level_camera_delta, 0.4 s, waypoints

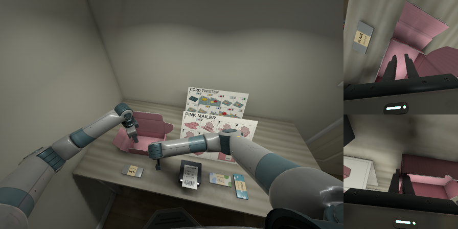R -54 769 402, 7 87 49, -99 0 14, 9. L -232 703 434, 1 100 3, -42 -2 91, 26. Base. Camera 807, 0 73 68, 100 0 0

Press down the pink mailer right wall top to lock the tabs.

R500501500500500500499 L530499498502443498500 B500500500
